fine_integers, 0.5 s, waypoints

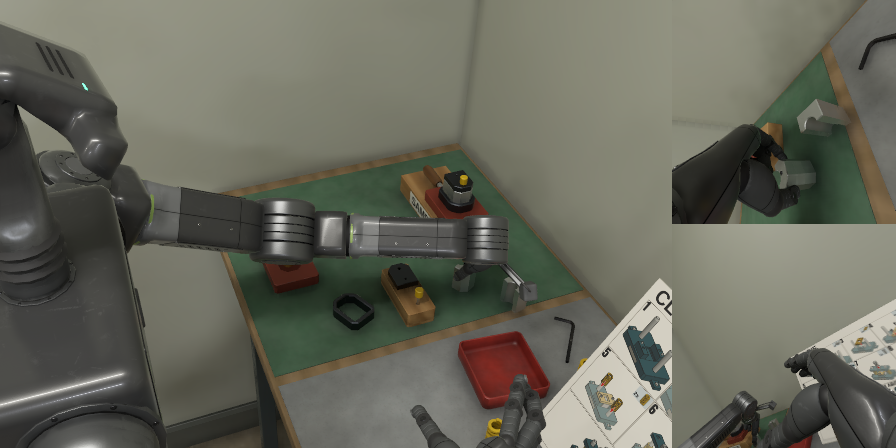R 396 -124 278, 33 93 -13, 89 -27 36, 96, tips 15 -12 123, 21 106 124, 4 106 125, -13 107 122, -28 104 102. L 633 284 45, -22 41 -88, -88 -47 0, 20, tips 15 -22 124, 15 -72 125, 6 -44 67, -9 -40 59, -21 -40 53. Base. Camera 86 -552 955, 26 72 -64, 94 -33 0
39634,-12445,27836,-14134,-14530,-16117,9600,1494,-1204,12306,2112,10564,12424,394,10632,12533,-1255,10668,12163,-2815,10436,10223,63283,28400,4501,-24272,14506,6043,2049,1534,-2211,12425,1519,-7163,12515,646,-4357,6696,-945,-3984,5887,-2096,-3956,5312,0,0,0

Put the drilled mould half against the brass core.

39652,-12463,27827,-14135,-14532,-16117,9600,1492,-1200,12307,2112,10562,12425,393,10631,12533,-1256,10666,12164,-2815,10434,10224,58521,30338,10533,-23528,15432,5869,550,1628,-3791,12100,1715,-5611,12155,647,-4460,6292,-1040,-4158,5660,-2091,-4046,5150,-11,9,0
